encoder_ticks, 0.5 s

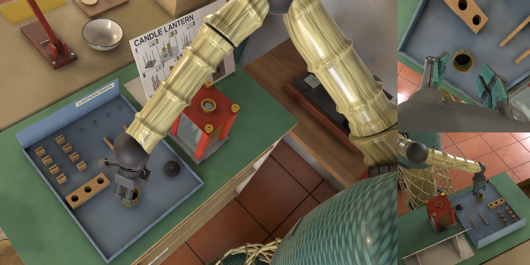R joints 118 7 50 109 -70 -50 71, 612 114 104, 2 0 -100, 24 -97 1, 69. Torso joints 722. Base. Camera 356 394 1056, 19 -50 -85, -79 -59 17
3394,2125,2619,3292,1248,1483,2861,69,722,0,0,2048

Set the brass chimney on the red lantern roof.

3382,2121,2611,3288,1243,1495,2862,69,722,0,0,2048
